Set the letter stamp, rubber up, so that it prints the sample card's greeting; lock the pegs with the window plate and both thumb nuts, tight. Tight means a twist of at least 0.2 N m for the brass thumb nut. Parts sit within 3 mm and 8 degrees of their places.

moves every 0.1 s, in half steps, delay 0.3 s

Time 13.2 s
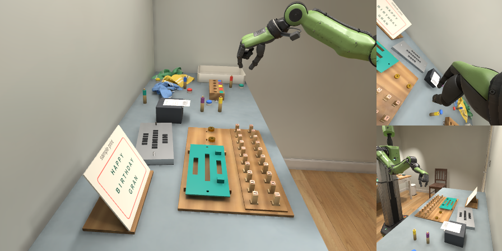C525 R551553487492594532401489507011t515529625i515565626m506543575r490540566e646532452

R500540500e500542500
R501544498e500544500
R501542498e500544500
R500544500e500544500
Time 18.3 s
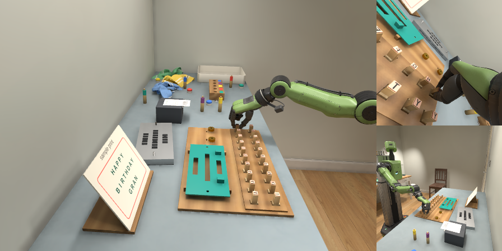C525 R549611486491595531401489507001t515534624i517557626m506544573r490540564e647576450

R496434499502498504500m500500497r500500497
R486426495502498507500
R474432488501498508500m500500497r500501497
R461450482498496509500
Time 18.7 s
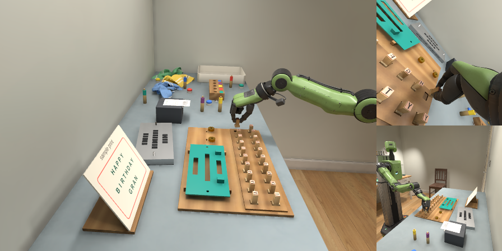C525 R549603486490594531401488507001t515535624i517557626m506544569r490540560e646575451

R462472483498498506500m500500497
Rt503514496m500501498r500501499
R495498496
hold
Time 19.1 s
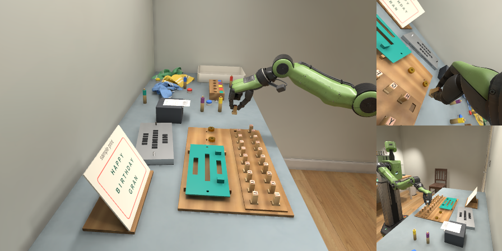C525 R544590484485594532402482505001t515535624i516557626m506544565r490541557e642568450

hold
R500500500502500501500 B503500501
B512500504
R499502502500500500500 B524500508
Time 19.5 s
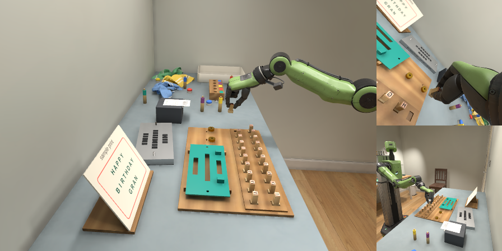C525 R541588483483594531402481504001t516535624i516557626m506545564r490542556e641566449

B537500511
B548501515
B556501518
B562501519
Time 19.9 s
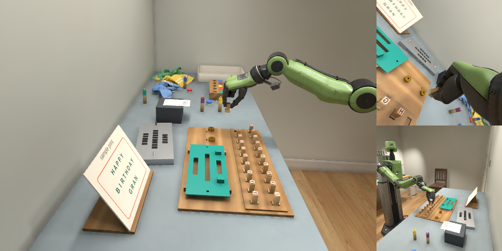C525 R536588481482593531402480503001t516535624i516557626m506545564r490542556e635566450

B566501519
R497502498 B565501521
B563501520
B557501519
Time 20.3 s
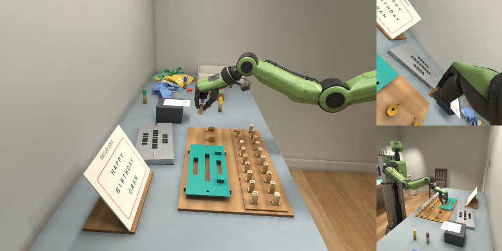C525 R508588477481593530402480498001t516535624i516557626m506545564r490542556e610566450

R504496501 B549501516
B539501512
R504496501 B528500508
B514500503
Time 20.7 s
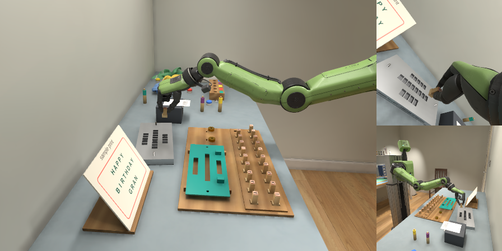C525 R476589469479594529402481492001t516535624i516557626m506545564r490542556e579566448

hold
hold
hold
hold
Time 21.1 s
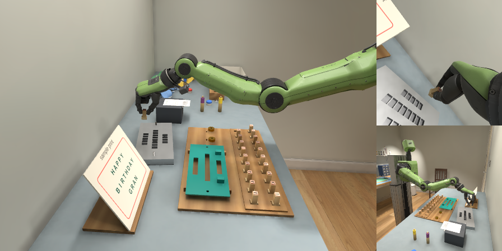C525 R461589465479594528402481490001t516535624i516557626m506545564r490542556e565566447

hold
hold
hold
hold
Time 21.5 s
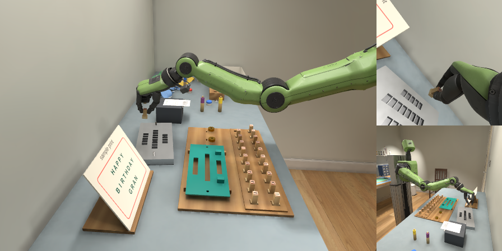C525 R462588465478593528402481490001t516535624i516557626m506545564r490542556e566566447

hold
hold
hold
hold
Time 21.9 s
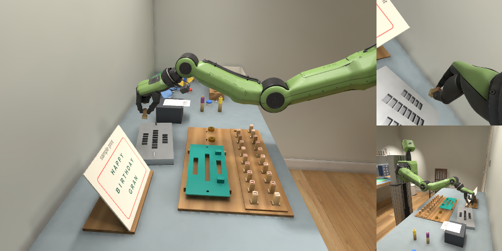C525 R462588465478593528402480490001t516535624i516557626m506545564r490542556e566566447

R499520522500504500500
R495542542501506498500
R495556542500506497500
R495556526498506499500
R497550513
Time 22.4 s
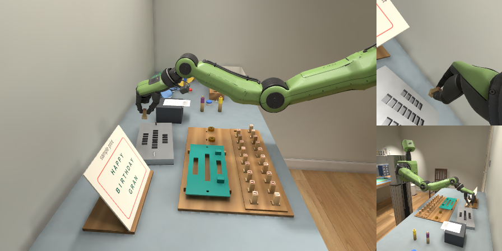C525 R462589466479593529402480491001t516535624i516557626m506545564r490542556e566566447

R499542504
R500536503500500500500
R502528501
R500514500
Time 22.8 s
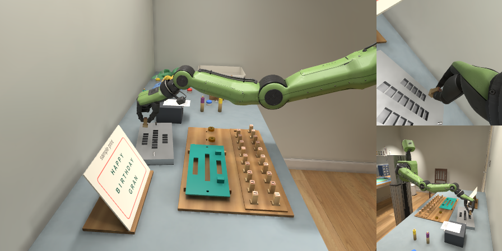C525 R461601473481594529402482495001t516535624i516557626m506545564r490542556e566564450

hold
hold
hold
hold
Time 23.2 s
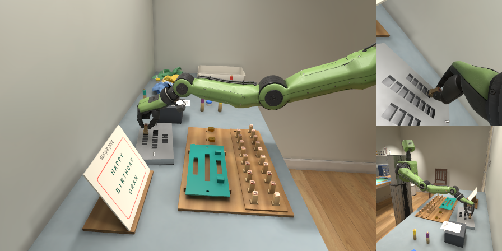C525 R461607473481594529402482495001t516535624i516557626m506545564r490542556e566565450

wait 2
R500504500
R500508500
hold
R500504500
hold
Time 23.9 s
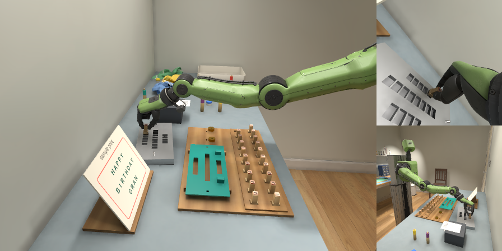C525 R461607473481594529402482495001t516535624i516557626m506545564r490542556e566565450

R503504500
R501504498
R500508500
R497508500
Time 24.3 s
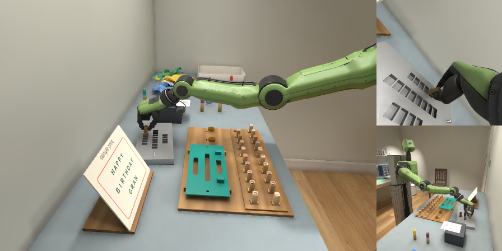C525 R461608473481594529402482495001t516535624i516557626m506545564r490542556e566565450

R497508500
R498504499
hold
hold
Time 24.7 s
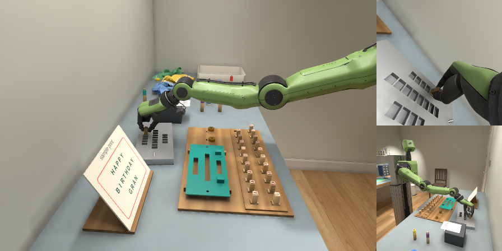C525 R461610473481594529402482495001t516535624i516557626m506545564r490542556e566564450

hold
Rt501507498i501493498
Rt501500500i500499500
Rt500498500i500501500
Rt500497500i500502500
